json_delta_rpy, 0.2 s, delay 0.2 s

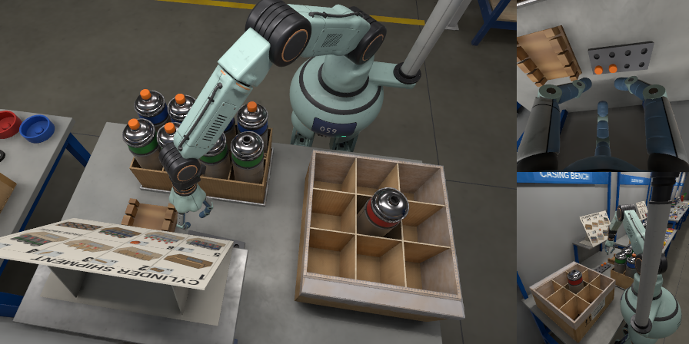R 502 -398 206, 15 -4 -99, 64 76 7, 40, tips 0 -28 147, 24 14 146, -24 14 147. Base. Camera 792 -156 1083, -47 -7 -88, -16 99 0

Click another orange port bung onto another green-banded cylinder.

{"arm": {"position": {"x": 16.6, "y": 7.8, "z": -42.1}, "rotation": {"roll": -0.2, "pitch": -0.4, "yaw": 0.3}}}
